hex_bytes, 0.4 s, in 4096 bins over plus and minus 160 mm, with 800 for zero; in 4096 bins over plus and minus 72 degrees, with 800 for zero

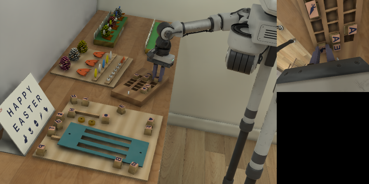R 191 815 1650, -1 100 0, -89 -1 45, 20. Base. Camera 1661, 6 48 88, 99 -13 0

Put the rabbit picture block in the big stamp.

800800800800800800AF2800800800
